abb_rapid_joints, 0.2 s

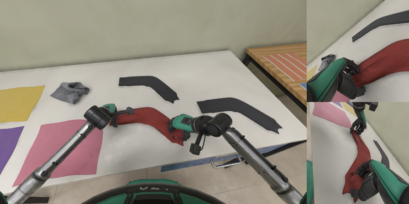R joints -6 36 -23 125 38 -63 -15, 339 -108 819, -1 0 -100, 63 77 -1, 46, tips 15 16 124, 21 76 125, 4 79 125, -12 78 121, -27 80 109. L joints 1 33 -28 121 -1 -78 53, 414 185 818, 0 0 -100, -97 -25 0, 48, tips 15 -16 124, 21 -79 125, 4 -79 126, -13 -78 121, -28 -80 109. Torso joints 311. Base. Head 0 49. Camera 104 0 1359, 61 0 -79, 0 -100 0
T_ROB_R: MoveAbsJ [-5.7,36.2,-22.8,125.4,37.9,-63.5,-14.8], vmax, fine, tool0;
T_ROB_R: g_MoveTo 46.4;
T_ROB_R: Set_thumb [15.3,16.2,124.4];
T_ROB_R: Set_index [20.9,76.3,125.4];
T_ROB_R: Set_middle [4.3,79.0,125.4];
T_ROB_R: Set_ring [-12.1,78.2,121.5];
T_ROB_R: Set_little [-27.3,79.6,109.0];
T_ROB_L: MoveAbsJ [1.4,32.6,-27.7,120.7,-1.3,-78.1,53.4], vmax, fine, tool0;
T_ROB_L: g_MoveTo 47.7;
T_ROB_L: Set_thumb [15.1,-16.3,124.2];
T_ROB_L: Set_index [20.8,-79.1,125.2];
T_ROB_L: Set_middle [4.0,-79.0,125.6];
T_ROB_L: Set_ring [-12.7,-78.1,121.2];
T_ROB_L: Set_little [-27.6,-79.6,109.4];
Set_torso [310.6];
Set_base [0.0,0.0,0.0];
Set_head [0.1,48.7];

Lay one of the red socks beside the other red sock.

T_ROB_R: MoveAbsJ [-6.2,36.6,-22.4,125.6,38.2,-63.4,-14.9], vmax, fine, tool0;
T_ROB_R: g_MoveTo 44.2;
T_ROB_R: Set_thumb [15.3,16.4,124.4];
T_ROB_R: Set_index [20.9,74.8,125.5];
T_ROB_R: Set_middle [4.3,77.0,125.1];
T_ROB_R: Set_ring [-12.5,77.6,121.7];
T_ROB_R: Set_little [-27.8,79.2,109.6];
T_ROB_L: MoveAbsJ [1.5,32.6,-27.7,120.6,-1.2,-78.1,53.4], vmax, fine, tool0;
T_ROB_L: g_MoveTo 45.7;
T_ROB_L: Set_thumb [14.9,-16.0,124.3];
T_ROB_L: Set_index [20.7,-76.8,125.1];
T_ROB_L: Set_middle [4.3,-77.2,125.5];
T_ROB_L: Set_ring [-12.6,-78.1,121.2];
T_ROB_L: Set_little [-27.6,-79.7,109.3];
